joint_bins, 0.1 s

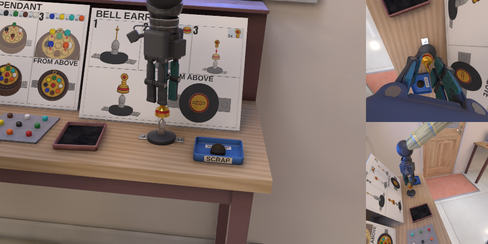R joints 130 16 45 105 -54 -56 -68, 699 1 117, 0 -1 -100, 77 63 0, 30. Torso joints 523. Camera 454 -835 425, 31 86 -40, 95 -32 5

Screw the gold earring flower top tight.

124 132 134 129 121 124 88 68 128
